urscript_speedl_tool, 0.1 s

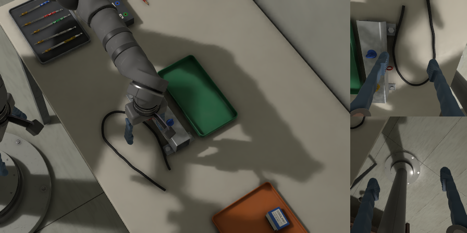R -301 1163 487, 0 100 0, -18 0 -98, 124. L 4 1357 614, -1 100 1, -88 -1 -47, 80. Camera 2252, 6 90 44, 100 -6 0

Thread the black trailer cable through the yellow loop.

speedl(in_tool([0.000, 0.000, 0.000, 0.00, 0.00, 0.00]), a=5) # right
rq_move(0) # right
speedl(in_tool([0.018, -0.010, 0.034, -0.05, -0.05, -0.20]), a=5) # left
rq_move(90) # left
